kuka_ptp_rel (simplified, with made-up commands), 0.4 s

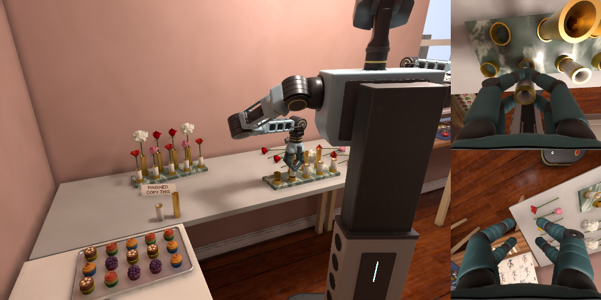R joints 107 65 -102 87 -83 94 111, 501 -389 1135, 0 0 -100, 0 100 0, 32, tips 19 -24 131, 19 24 131, -19 24 131, -19 -24 131. L joints 42 47 -72 116 -127 87 -7, 365 156 893, 0 1 -100, 31 -95 -1, 0, tips 19 2 129, 19 -5 130, -19 -5 130, -19 2 130. Torso joints 809. Base. Camera -831 439 1442, 93 4 -35, 3 -100 -3

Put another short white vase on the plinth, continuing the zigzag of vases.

R: PTP_REL {A1 0.02, A2 0.06, A3 0.01, A4 0.08, A5 -0.01, A6 0.01, A7 0.03}
L: PTP_REL {A1 -1.06, A2 -1.00, A3 -1.03, A4 -2.96, A5 -1.58, A6 -2.35, A7 -1.01}
